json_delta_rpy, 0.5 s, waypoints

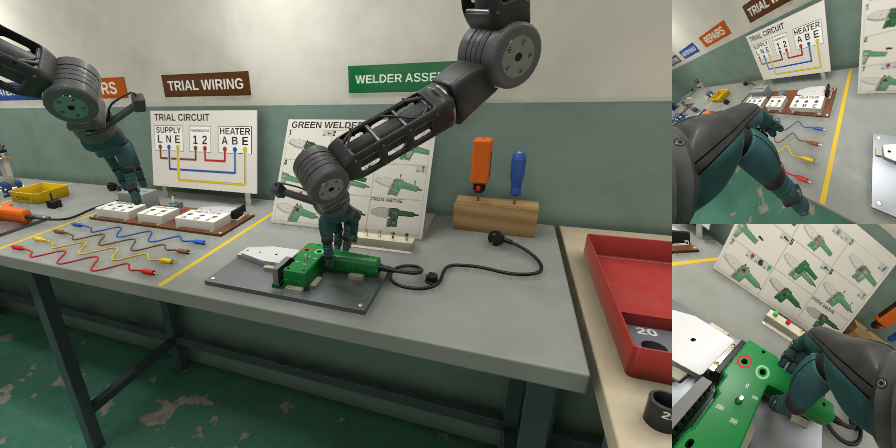R 166 -72 45, 3 4 -100, 87 -49 0, 43, tips 15 18 124, 24 76 125, 6 75 125, -10 42 57. L 223 300 195, 5 -14 -99, -97 -25 -1, 96, tips 15 12 123, 21 -106 124, 4 -106 125, -13 -107 122. Base. Camera -571 6 399, 93 -10 -36, -13 -99 -4

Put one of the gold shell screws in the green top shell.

{"right": {"position": {"x": -1.1, "y": -0.9, "z": 15.7}, "grip": 0.47, "thumb": {"thumb_x": 0.1, "thumb_y": -0.6, "thumb_z": 0.0}, "middle": {"middle_x": 0.0, "middle_y": 1.5, "middle_z": 0.0}, "ring": {"ring_x": 0.0, "ring_y": -2.4, "ring_z": 8.9}}}
